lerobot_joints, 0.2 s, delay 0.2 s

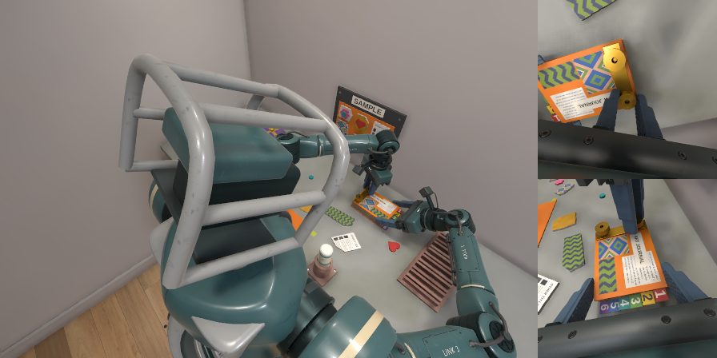R joints 62 30 -68 63 -62 63 -76, 564 -62 35, -1 82 -57, 100 1 -1, 92. L joints 79 2 -77 45 -106 92 -167, 590 36 50, -1 1 -100, 48 88 0, 24. Torso joints 338. Base. Camera -54 -208 774, 42 53 -73, 75 -66 -4
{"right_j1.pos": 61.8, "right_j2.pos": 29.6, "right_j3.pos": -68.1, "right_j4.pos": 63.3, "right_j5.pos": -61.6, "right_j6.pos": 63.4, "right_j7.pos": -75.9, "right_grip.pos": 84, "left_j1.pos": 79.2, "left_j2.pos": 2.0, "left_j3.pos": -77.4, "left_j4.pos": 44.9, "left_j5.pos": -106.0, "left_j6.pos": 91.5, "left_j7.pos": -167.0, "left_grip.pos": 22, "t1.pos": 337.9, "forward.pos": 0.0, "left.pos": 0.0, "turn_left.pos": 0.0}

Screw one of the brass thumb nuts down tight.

{"right_j1.pos": 61.7, "right_j2.pos": 29.6, "right_j3.pos": -68.1, "right_j4.pos": 63.3, "right_j5.pos": -61.7, "right_j6.pos": 63.5, "right_j7.pos": -76.1, "right_grip.pos": 79, "left_j1.pos": 78.9, "left_j2.pos": 2.2, "left_j3.pos": -76.5, "left_j4.pos": 45.4, "left_j5.pos": -106.6, "left_j6.pos": 91.8, "left_j7.pos": -145.0, "left_grip.pos": 35, "t1.pos": 338.0, "forward.pos": 0.0, "left.pos": 0.0, "turn_left.pos": 0.0}
